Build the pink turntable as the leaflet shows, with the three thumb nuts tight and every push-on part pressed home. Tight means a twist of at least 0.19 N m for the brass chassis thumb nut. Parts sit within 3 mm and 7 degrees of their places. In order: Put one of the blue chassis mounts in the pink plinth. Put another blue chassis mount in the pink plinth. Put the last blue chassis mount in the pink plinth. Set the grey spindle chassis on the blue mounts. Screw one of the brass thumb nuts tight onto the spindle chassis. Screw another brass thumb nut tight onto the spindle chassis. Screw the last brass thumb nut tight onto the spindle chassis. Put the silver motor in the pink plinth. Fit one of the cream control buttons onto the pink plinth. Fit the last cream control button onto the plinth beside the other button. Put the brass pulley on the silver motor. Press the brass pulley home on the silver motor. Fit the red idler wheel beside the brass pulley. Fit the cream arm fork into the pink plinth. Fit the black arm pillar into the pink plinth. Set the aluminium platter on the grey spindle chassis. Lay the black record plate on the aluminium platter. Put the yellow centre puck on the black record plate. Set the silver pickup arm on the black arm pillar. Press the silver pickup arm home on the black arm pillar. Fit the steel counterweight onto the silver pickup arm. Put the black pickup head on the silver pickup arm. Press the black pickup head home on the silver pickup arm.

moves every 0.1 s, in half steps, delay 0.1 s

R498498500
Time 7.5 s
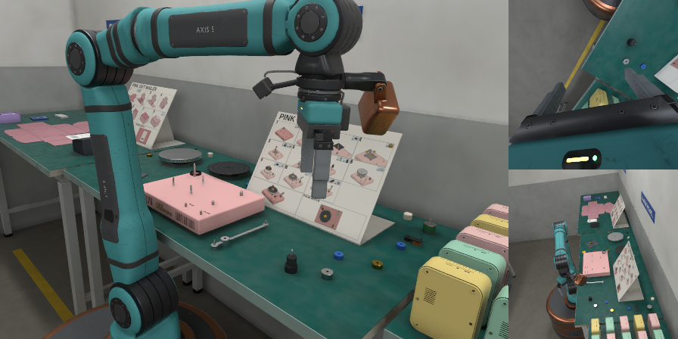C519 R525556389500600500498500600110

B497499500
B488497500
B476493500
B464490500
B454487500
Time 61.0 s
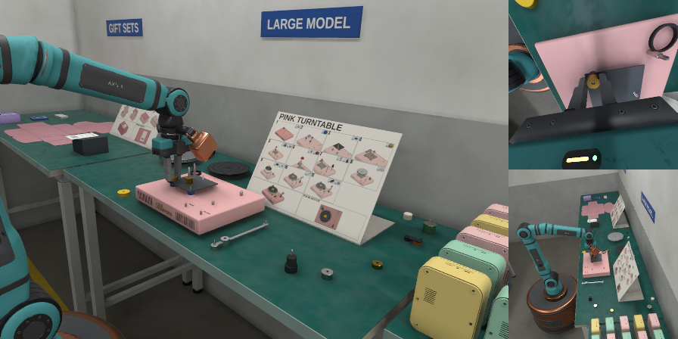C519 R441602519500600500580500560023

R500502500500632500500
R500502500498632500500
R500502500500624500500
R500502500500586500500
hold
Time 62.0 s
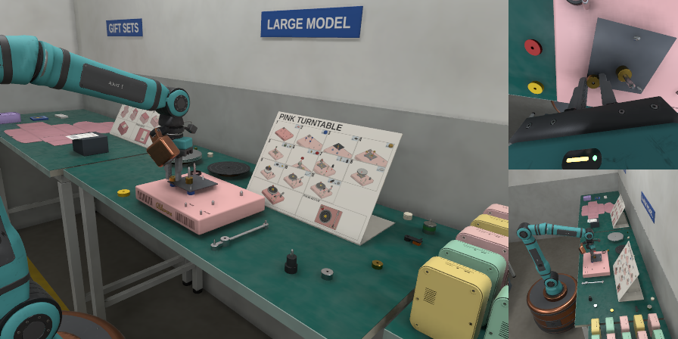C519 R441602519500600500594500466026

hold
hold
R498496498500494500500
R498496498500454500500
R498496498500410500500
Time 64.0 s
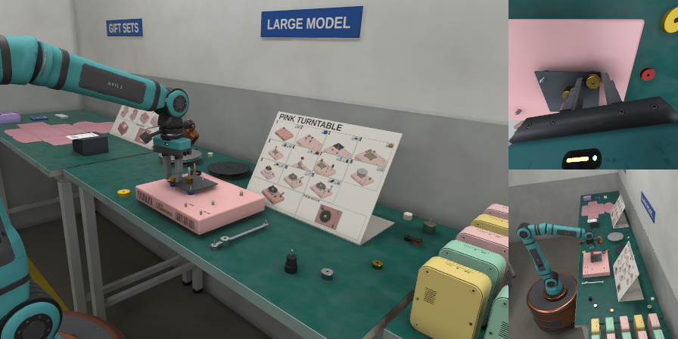C519 R441603519501600500410501543033

R498498498500366502500
R498496498500368502500
R498498498500368500500
R498498498500368500500
R498498498500368500500
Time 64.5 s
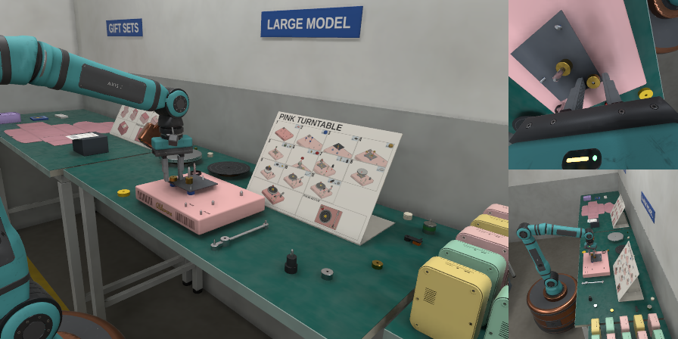C519 R441603519501600501424501435033

R500498500500368500500
R500498500500368500500
R498498498500366500500
R498498498498374500500
R498498498498414500500
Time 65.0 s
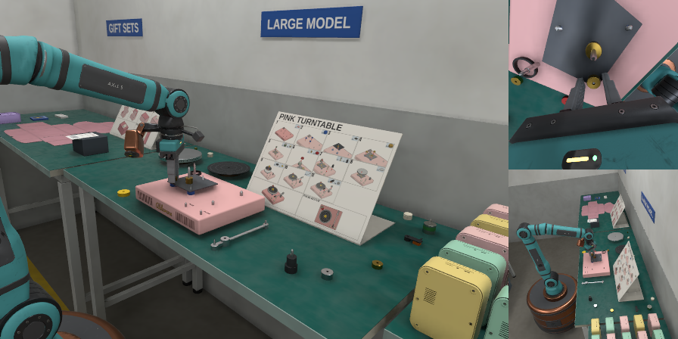C519 R441603519500600501517501401033

R498498498500458500500
hold
R498496498500500500467
hold
hold
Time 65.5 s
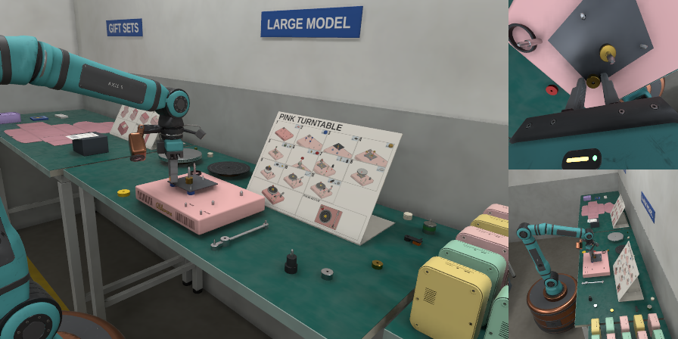C519 R441603519499600500534501406022

R500498500500500498500
R500498500500508498500
R500498500500546500500
R500498500500590500500
R500498500500622500500
R500498500500632498500
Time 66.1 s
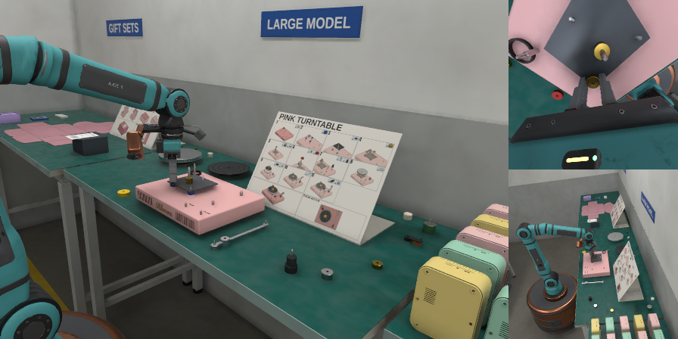C519 R441603519500600500501500400022

R500498500500634498500
R500498500500634500500
R500498500500634500500
R500498498500634500500
R500498498500636498500
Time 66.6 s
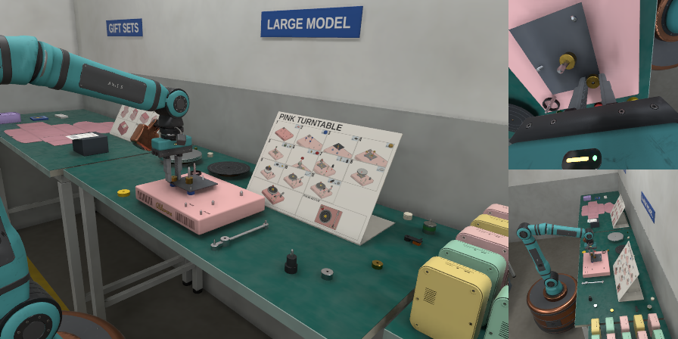C519 R441603519500600500414500448022

R500498498500636498500
R500498498500634498500
R500498498500632498500
R500498498500632498500
R500498498500634498500
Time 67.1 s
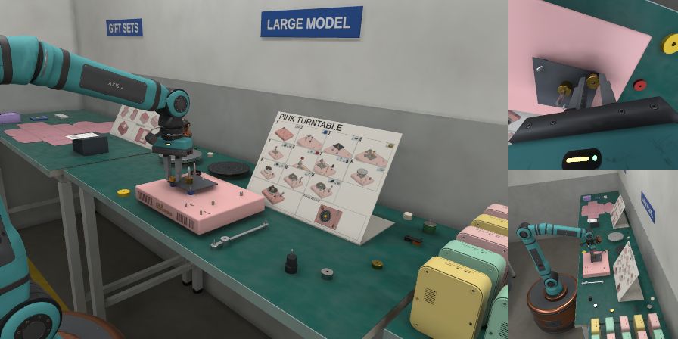C519 R441603519500600500413500549022

R500498498500634498500
R498498498500634498500
R498498498498632498500
R498498498498632498500
R498498498498632498500
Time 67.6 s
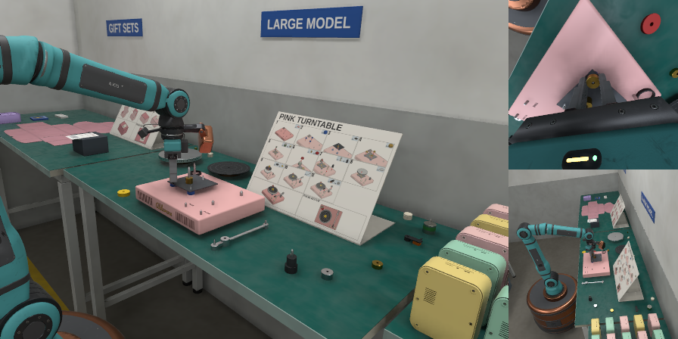C519 R441603519500600500498500600022

R498496498498634500500
R498496498498634500500
R498496498498632500500
R498496500498632500500
R498496500498632500500
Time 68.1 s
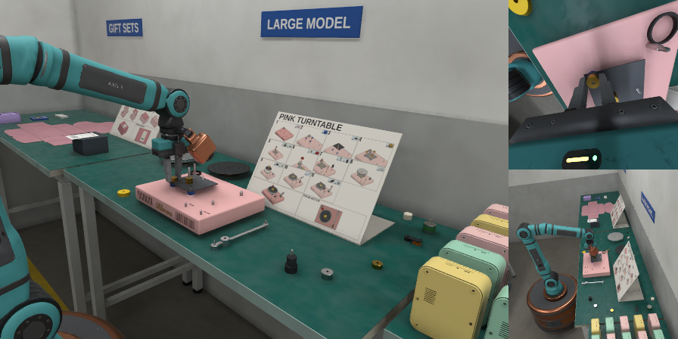C519 R441603519500600500586500552022

R498496500500634500500
R498496500500626500500
R498496500500588500500
hold
hold
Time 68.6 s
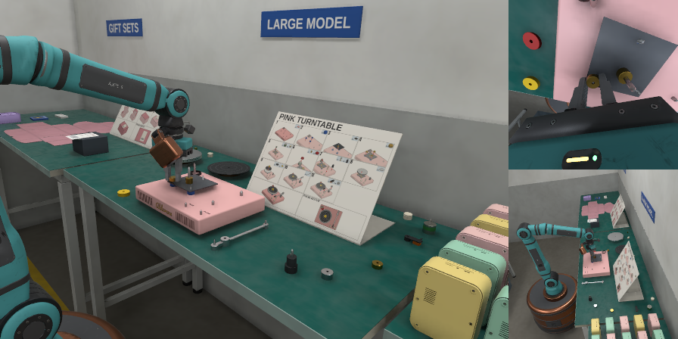C519 R441603519500600500594500466022

hold
hold
R498496500500500500511
hold
hold
R500498498
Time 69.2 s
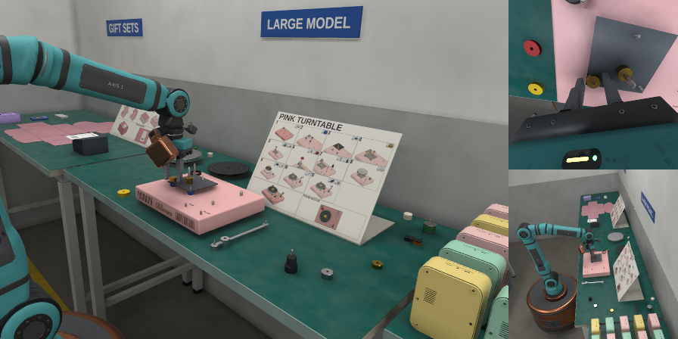C519 R441603519500600500593500464033

R500498498500474500500
R500498498500430500500
R498498498500390500500
R498498498500372500500
R498498498500368500500
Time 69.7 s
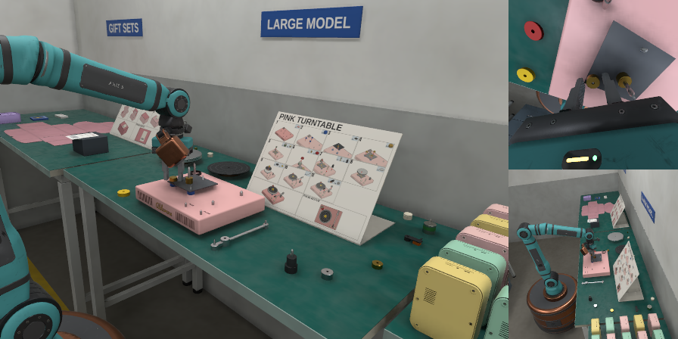C519 R441603519499600500600501509033

R498498498500368500500
R500498498500366500500
R500498498502366500500
R500498498502366500500
R498498498502368500500
